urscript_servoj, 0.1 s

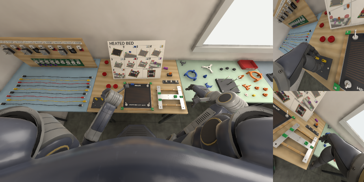R joints 30 -3 18 129 28 -98 -37, 323 -341 151, 0 0 -100, 100 0 0, 96, tips 15 -12 123, 21 106 124, 4 106 125, -13 107 122, -28 104 102. L joints -33 -11 5 115 -34 -92 68, 360 178 62, 0 0 -100, -72 -69 0, 14, tips 15 -26 124, 15 -67 125, 6 -43 75, -10 -40 66, -21 -39 60. Torso joints 663. Base. Head 0 63. Camera 95 0 684, 45 0 -89, 0 -100 0
servoj([0.5282, -0.0534, 0.3115, 2.2552, 0.4834, -1.7176, -0.6442]) # right
rq_move(0) # right
set_thumb([0.015, -0.012, 0.123]) # right
set_index([0.021, 0.106, 0.124]) # right
set_middle([0.004, 0.106, 0.125]) # right
set_ring([-0.013, 0.107, 0.122]) # right
set_little([-0.028, 0.104, 0.102]) # right
servoj([-0.5833, -0.1836, 0.0825, 2.0158, -0.5957, -1.6022, 1.1789]) # left
rq_move(217) # left
set_thumb([0.015, -0.026, 0.124]) # left
set_index([0.015, -0.067, 0.125]) # left
set_middle([0.006, -0.043, 0.075]) # left
set_ring([-0.010, -0.040, 0.066]) # left
set_little([-0.021, -0.039, 0.060]) # left
set_torso([0.663])
set_base([0.000, 0.000, 0.0000])
set_head([-0.0009, 1.0980])

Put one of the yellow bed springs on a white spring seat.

servoj([-0.5828, -0.1935, 0.0800, 1.9965, -0.5961, -1.5779, 1.1975]) # left
set_ring([-0.009, -0.040, 0.066]) # left
set_head([0.0000, 1.0965])
